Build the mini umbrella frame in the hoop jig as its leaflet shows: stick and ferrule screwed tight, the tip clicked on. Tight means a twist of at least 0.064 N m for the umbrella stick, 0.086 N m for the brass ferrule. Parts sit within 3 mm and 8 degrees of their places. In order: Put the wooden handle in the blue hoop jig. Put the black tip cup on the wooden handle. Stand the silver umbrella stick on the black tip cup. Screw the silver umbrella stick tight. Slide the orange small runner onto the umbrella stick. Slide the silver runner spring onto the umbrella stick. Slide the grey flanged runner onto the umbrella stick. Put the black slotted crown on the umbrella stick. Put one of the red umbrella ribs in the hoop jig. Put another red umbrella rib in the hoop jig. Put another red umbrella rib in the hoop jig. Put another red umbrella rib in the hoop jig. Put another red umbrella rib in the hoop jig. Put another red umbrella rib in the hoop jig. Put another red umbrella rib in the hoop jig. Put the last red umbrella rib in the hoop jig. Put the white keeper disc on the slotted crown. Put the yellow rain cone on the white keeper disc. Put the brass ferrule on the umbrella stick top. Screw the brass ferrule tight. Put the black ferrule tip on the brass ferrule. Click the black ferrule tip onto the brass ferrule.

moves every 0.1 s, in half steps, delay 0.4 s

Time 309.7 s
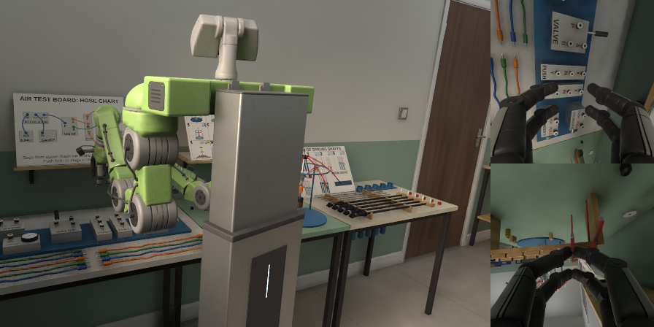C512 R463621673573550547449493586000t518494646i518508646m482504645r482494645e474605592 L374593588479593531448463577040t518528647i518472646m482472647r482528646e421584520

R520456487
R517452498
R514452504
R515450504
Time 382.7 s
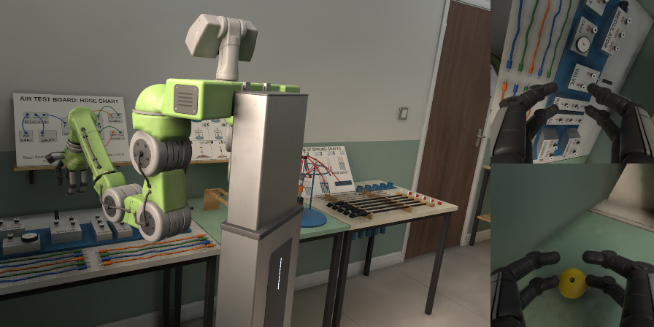C512 R529647752531547582593500464026t518478629i518520629m482525630r482474630e505591628 L359593557472593524430463561040t518528647i518472646m482472647r482528646e421585503

R485472429503510502500
R488462412507522504500
R492454404509532505500
R496450401510540506500
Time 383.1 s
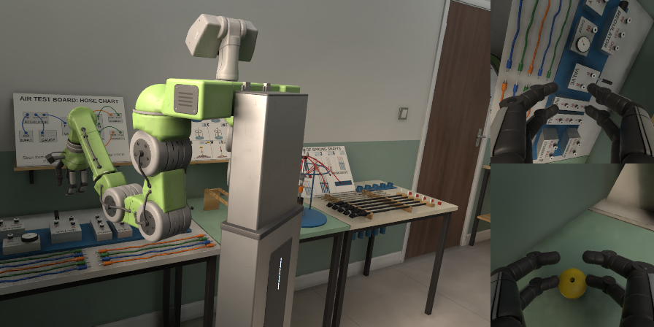C512 R528646748532547582593500464026t518478629i518520629m482525630r482474630e505592624 L359593557472593524430463561040t518528647i518472646m482472647r482528646e421585503

R499446401513542505500
R500446399513544505500
R500448399510544506500
R500446399510544506500
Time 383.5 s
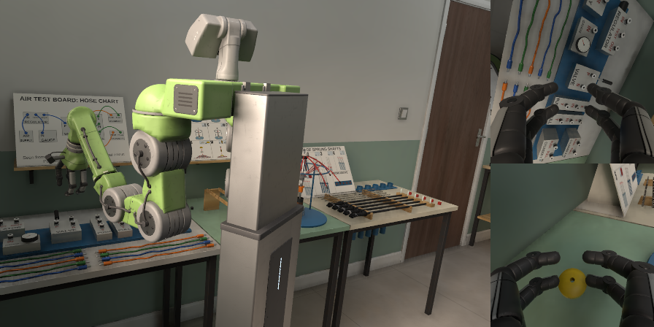C512 R526638730543545578586505449026t518478629i518520629m482525630r482474630e501600606 L359593557472593524430463561040t518528647i518472646m482472647r482528646e421585503

R500446399512546507500
R500446399512546507500
R499446401510546506500
R501446402510546506500
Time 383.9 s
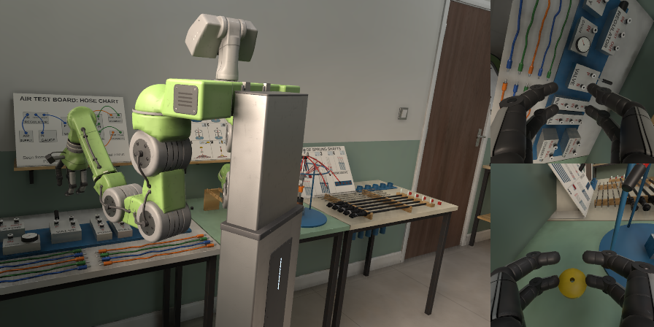C512 R526627708563542566567514427026t518478629i518520629m482525630r482474630e497603592 L359593557472593524430463561040t518528647i518472646m482472647r482528646e421585503

R503444405509544505500
R515438426507536504500
R527428453502528504500
R543418485496518502500
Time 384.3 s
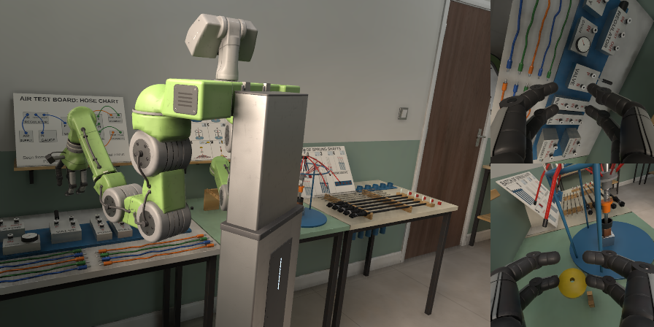C512 R526616687578541548541524412026t518478629i518520629m482525630r482474630e496602584 L359593557472593524430463561040t518528647i518472646m482472647r482528646e421585503

R554408510493510501500
R563404522491506500500
R565406523493504501500e510466556 Le500498500
R571414522493502501500e514474556 Le500496500
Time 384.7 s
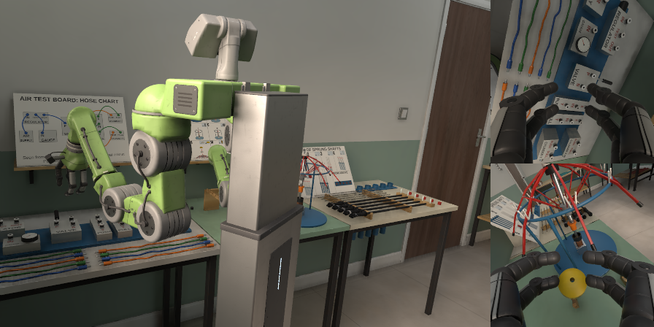C512 R530603673585542532521528406026t518478629i518520629m482525630r482474630e496598581 L359593557472593524430463561040t518528647i518472646m482472647r482528646e421585503

R579422519493502501500
R588430520493502501500
R593434518493502501500
R595440519491502500500
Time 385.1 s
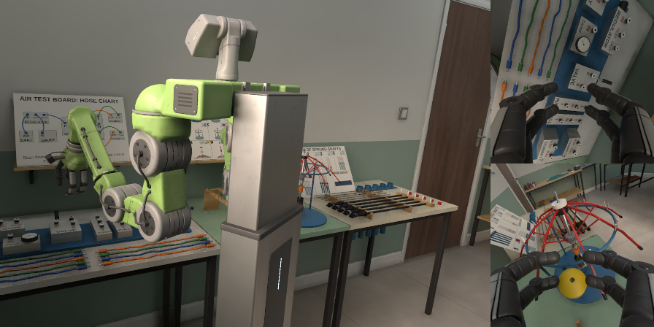C512 R543584678586544526517523404026t518478629i518520629m482525630r482474630e497590592 L359593557472593525430463561040t518528647i518472646m482472647r482528646e421585503

R595446519489502499500
R598464519486502497500
R596482518483502497500
R575498513485502498500
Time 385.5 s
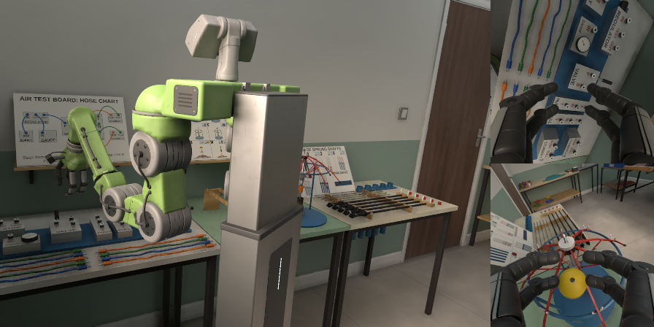C512 R561570683586547521515517402026t518478629i518520629m482525630r482474630e502583603 L359593557472593525430463561040t518528647i518472646m482472647r482528646e421585503

R552504509488500498500
R526504503
hold
R499498497501500498500
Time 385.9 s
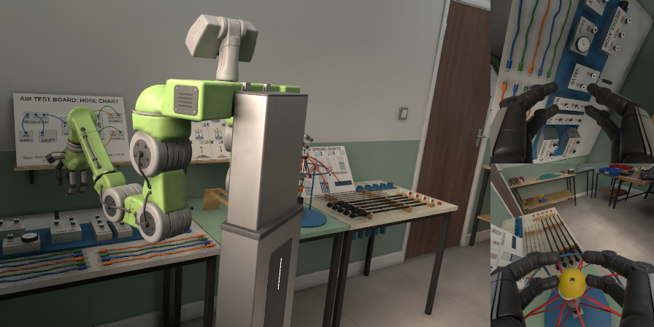C512 R581563687587548513512505401026t518478629i518520629m482525630r482474630e511574613 L359593557472593524430463561040t518528647i518472646m482472647r482528646e421585503

hold
hold
R491500500
R481500501
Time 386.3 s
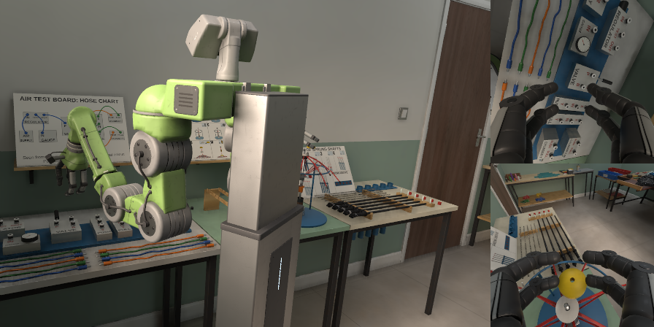C512 R586564688587548511512500401026t518478629i518520629m482525630r482474630e515572616 L359593557472593524430463561040t518528647i518472646m482472647r482528646e421585503

R473500503
R470502504
R478506502
R491510500
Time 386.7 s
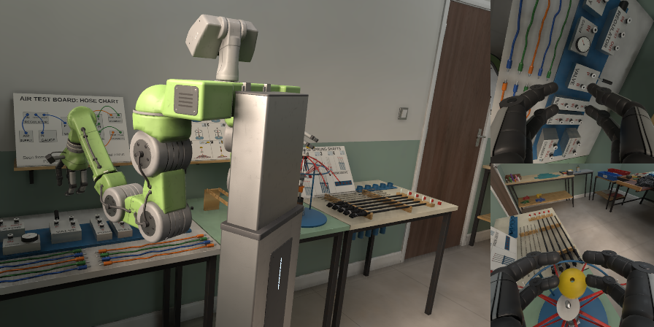C512 R585564688588547511512500401026t518478629i518520629m482525630r482474630e514572616 L359593557472593524430463561040t518528647i518472646m482472647r482528646e421585503

R498510499
R501508498
R502504497
R500502496
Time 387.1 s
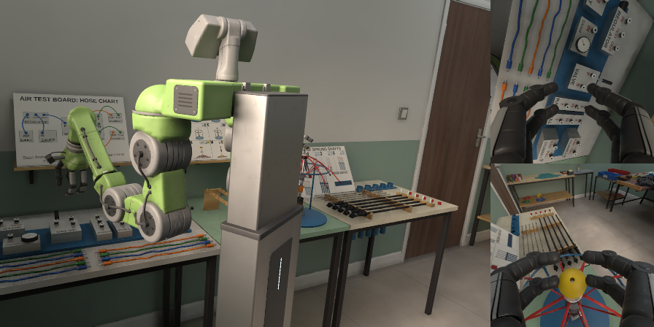C512 R580565689588547511512500401026t518478629i518520629m482525630r482474630e512572616 L359593557472593524430463561040t518528647i518472646m482472647r482528646e421585503

hold
hold
hold
hold
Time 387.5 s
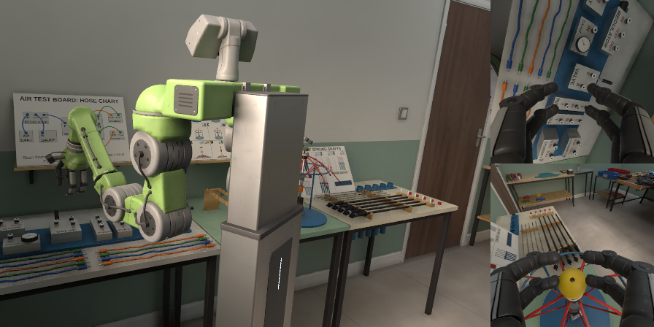C512 R580567689588547511512500401026t518478629i518520629m482525630r482474630e511573616 L359593557472593524430463561040t518528647i518472646m482472647r482528646e421585503

R501502498
R501504498
R502508497
R500512496
R500514496
R499510497
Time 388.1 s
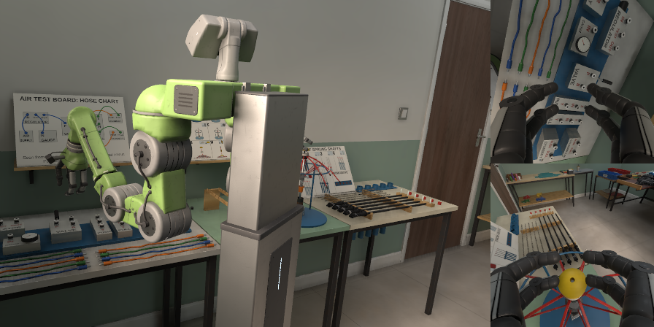C512 R580568689588547511512500401026t518478629i518520629m482525630r482474630e511574615 L359593557472593524430463561040t518528647i518472646m482472647r482528646e421585503

R501506498
R501504498
hold
hold
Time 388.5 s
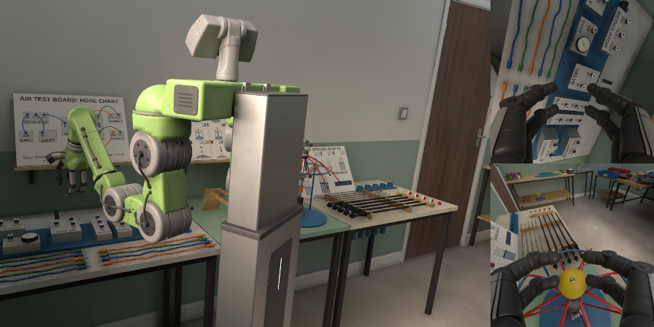C512 R580570689588547511512500401026t518478629i518520629m482525630r482474630e511575615 L359593557472593524430463561040t518528647i518472646m482472647r482528646e421585503

hold
hold
hold
Rt500497501i500503501m500498499r500502499
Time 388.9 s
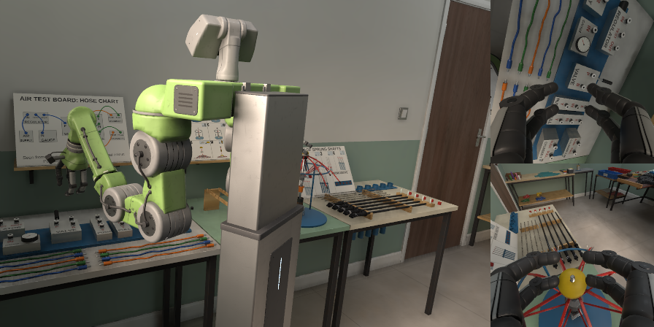C512 R580572689588547511512500401026t518478629i518520629m482525630r482474630e511576615 L359593557472593524430463561040t518528647i518472646m482472647r482528646e421585503

Rt500493502i500508502m500503501r500497501
Rt500490502i500511502m500507501r500494501
Ri500509502m500507501r500493501
Ri500506501
Rr500498500
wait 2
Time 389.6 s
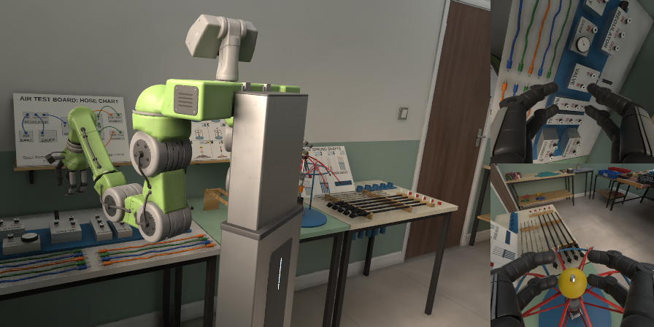C512 R580572689588547511512500401042t518470631i518528631m482529631r482471631e511576615 L359593557472593524430463561040t518528647i518472646m482472647r482528646e421585503

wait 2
R500496496
hold
R493496496
R486494497
R475488495
R470484492
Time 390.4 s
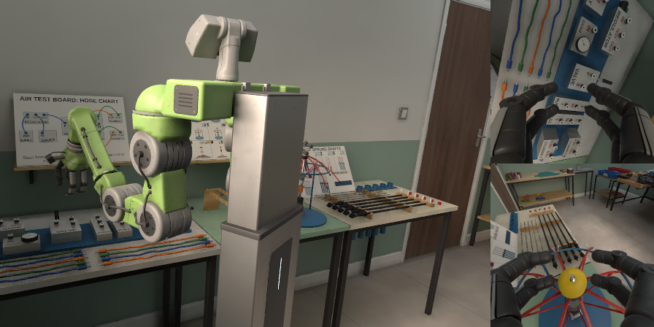C512 R580571689588547511512500401049t518468631i518532631m482532631r482468631e511576615 L359593557472593524430463561040t518528647i518472646m482472647r482528646e421585503

R474486492
R482490495
R491494495
hold
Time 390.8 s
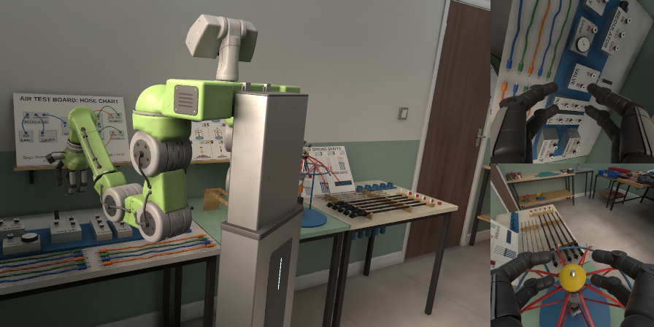C512 R576570689588547511512500401049t518468631i518532631m482532631r482468631e510576614 L359593557472593524430463561040t518528647i518472646m482472647r482528646e421585503

hold
hold
Rt500498502i500502502m500502502r500498502
Rt500491508i500511509m500511509r500489509
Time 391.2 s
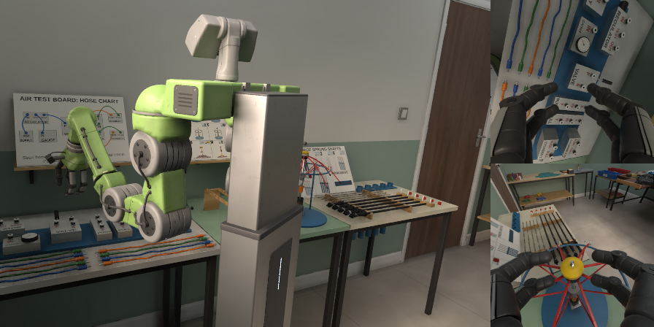C512 R572568688588547511512501401049t518468631i518532631m482532631r482468631e508575614 L359593557472593524430463561040t518528647i518472646m482472647r482528646e421585503

Rt500478515i500526515m500525515r500474516
Rt500469513i500531513m500531513r500469513
Rt500472507i500526507m500526507r500474507
Rt500481501i500517501m500518501r500483501
Rt500490500
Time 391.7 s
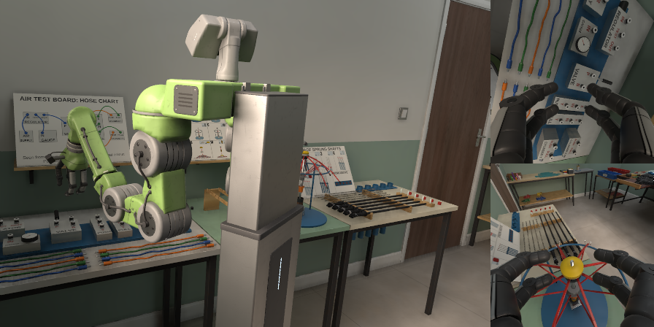C512 R572568688588547511512500401061t518462637i518539637m482539637r482461637e508575614 L359593557472593524430463561040t518528647i518472646m482472647r482528646e421585503

Rt500495499
Ri500501500r500499500
R501494498t500510500i500494500m500494500r500506500
R499484497t500513500i500488500m500488500r500512500
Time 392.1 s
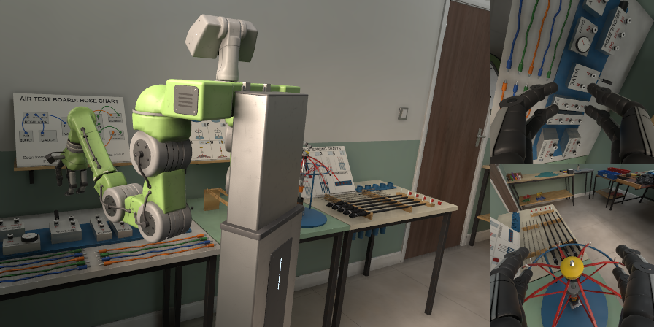C512 R572569688588547511512500401126t518429647i518572647m482572647r482428647e508575614 L359593557472593524430463561040t518528647i518472646m482472647r482528646e421585503

R499470497t500512500i500489500m500488500
R502460497t500507499i500489499m500489499r500510499
R502458497t500505500i500489500m500489500r500511500
R502464497t500504500i500489500m500488500r500511500
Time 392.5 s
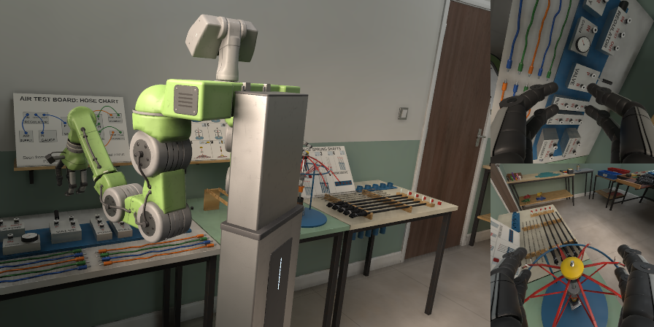C512 R572568688588547511512500401122t518432647i518570647m482570647r482430647e508575614 L359593557472593524430463561040t518528647i518472646m482472647r482528646e421585503

R499476497t500505500i500488500m500488500r500512500
Rt500507500i500489500m500488500r500511500
Rt500508500i500488500m500488500r500512500
R502498497t500508500i500488500m500488500r500512500
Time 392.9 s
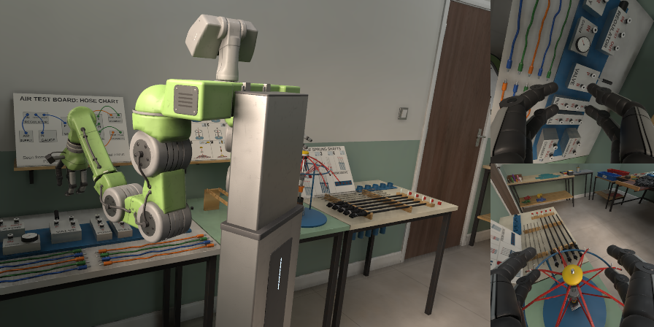C512 R572560688588547511512500401097t518443647i518555647m482555647r482444647e508571616 L359593557472593524430463561040t518528647i518472646m482472647r482528646e421585503

Rt500508500i500488500m500488500r500512500
Rt500509500i500488500m500488500r500512500
Rt500509500i500488500m500488500r500512500
R500498496t500511500i500495500m500495500r500505500
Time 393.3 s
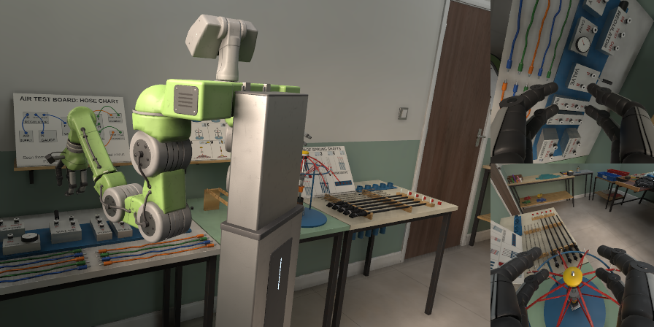C512 R572559688588547511512500401075t518451647i518542647m482541647r482458647e508569616 L359593557472593524430463561040t518528647i518472646m482472647r482528646e421585503

Rt500512500i500494500m500495500r500506500
Rt500512500m500497500r500504500
Rt500501499i500495499m500495499r500505499
Rt500504499i500490498m500490498r500510498
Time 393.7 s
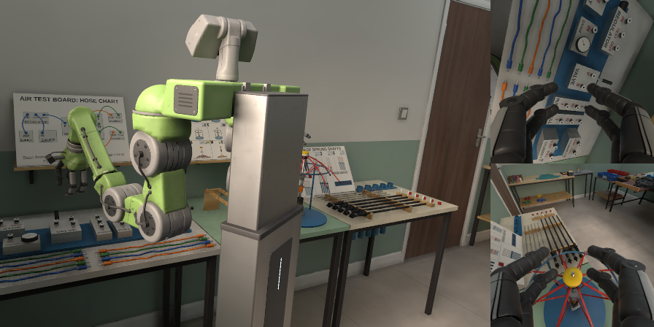C512 R572559688588547511512500401050t518462647i518528647m482527647r482472647e508569616 L359593557472593524430463561040t518528647i518472646m482472647r482528646e421585503

Rt500504500i500499500m500499500r500501500e499496497 Le499500502
R502488497t500505499i500497499m500497499r500503499e499488497 L501490498e499492502
R500474496t500500501i500504501m500504501r500496501e501478503 L501474498e499476502
R500458496t500501501e502466505 L502458497e496462502
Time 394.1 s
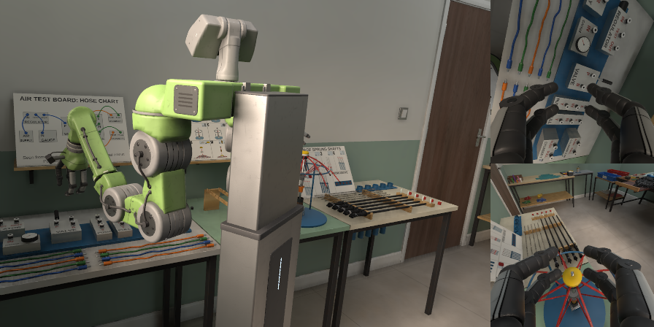C512 R572559688588547511512500401036t518472646i518523646m482523646r482477646e508569616 L359593557472593524430463561040t518528647i518472646m482472647r482528646e421585503

R501454498e500460504 L500454496e496458502
R502458497e501460503 L499458497e499460502
R502462497i500501500m500501500e500462500 L501464498e500464500
R500460496e500462500 L502462497e500464500
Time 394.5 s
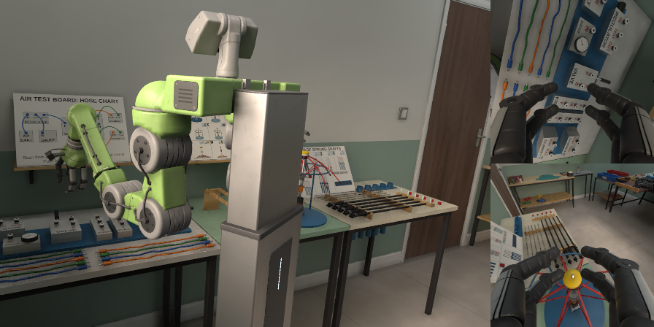C512 R572555688588547511512500401030t518475646i518521646m482521646r482479646e508567616 L359590557472593524430463561040t518528647i518472646m482472647r482528646e421583503

R499460497e499462502 L502460497e499462502
R499462497e499464502 L499462497e499462502
R502466497e500466500 L499466497e499466502
R502476497e500472496 L502476497e503474499
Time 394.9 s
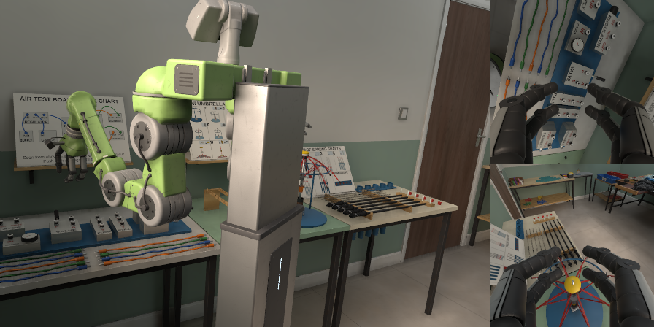C512 R572546688588547511512500401030t518477647i518523647m482523646r482477647e508558616 L359581557472593524430463561040t518528647i518472646m482472647r482528646e421574503

Re499484497 L502490497e503488499
Le499498502
Re499500502 Le499500502
hold
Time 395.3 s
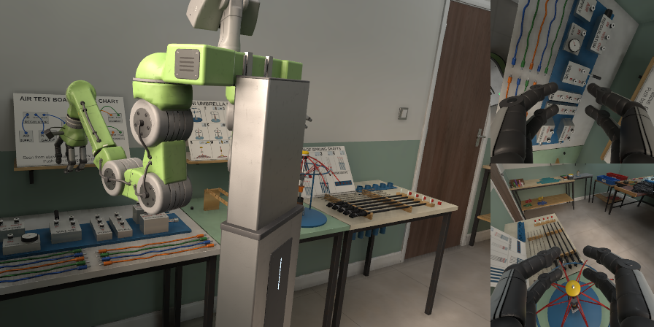C512 R572539688588547511512501401031t518477647i518523647m482523646r482477647e508551616 L359574557472593524430463561040t518528647i518472646m482472647r482528646e421566503

hold
R492506491507504504500
R478516485516510509500
R462530478526516515500
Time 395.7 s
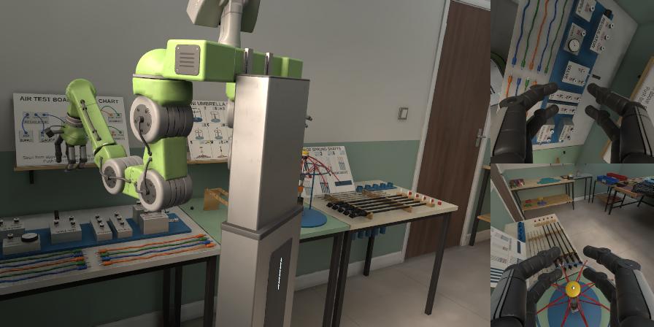C512 R572539688588547511512500401031t518477647i518523647m482523646r482477647e508549616 L359573557472593524430463561040t518528647i518472646m482472647r482528646e421565503

R450542471536524518500
R441550466541528521500
R437554464544532520500
R437558464543536517500
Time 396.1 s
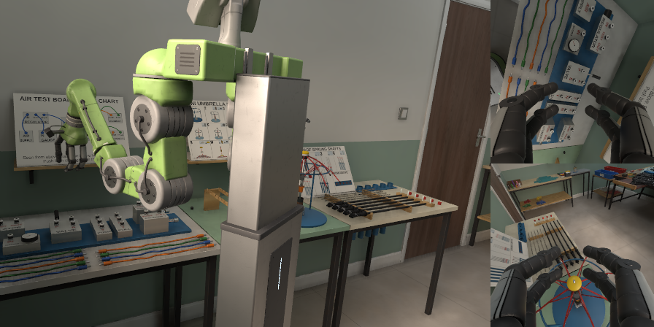C512 R569541687586550510507508401031t518477647i518523647m482523646r482477647e508550615 L359573557472593524430463561040t518528647i518472646m482472647r482528646e421565503

R439560465539538515500
R437560464540540514500
R439562465540542514500
R448566461539540517500
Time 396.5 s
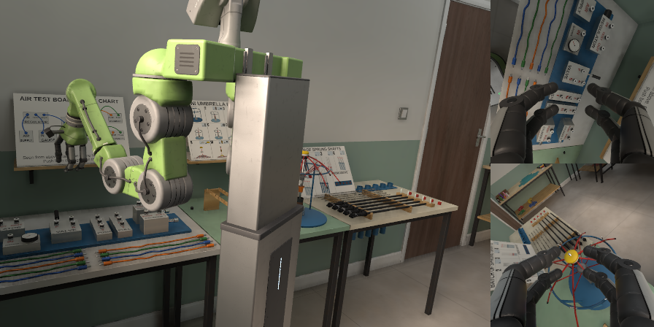C512 R556552680581558510485537409031t518477647i518523647m482523646r482477647e503556609 L359573557472593524430463561040t518528647i518472646m482472647r482528646e421565503

R462570458537538521500
R484578452535534524500
R504584449534530529500
R514590446534528533500
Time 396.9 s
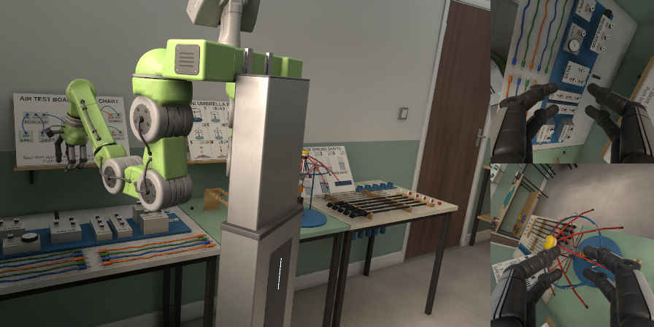C512 R543566673577563506457559432031t518477647i518523647m482523646r482477647e499564603 L359573557472593524430463561040t518528647i518472646m482472647r482528646e421565503

R513590448531526534500
R504592456526528535500
R491592467518532538500
R479594481508534539500
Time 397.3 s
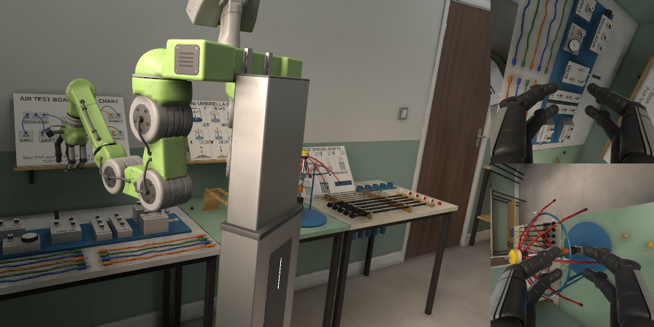C512 R540583664566575508433563461031t518477647i518523647m482523646r482477647e500574594 L359573557472593524430463561040t518528647i518472646m482472647r482528646e422565503

R469596489501534542500e508508493
R465596492499534543500e508504493
R465596489501534542500
R465594489502534540500
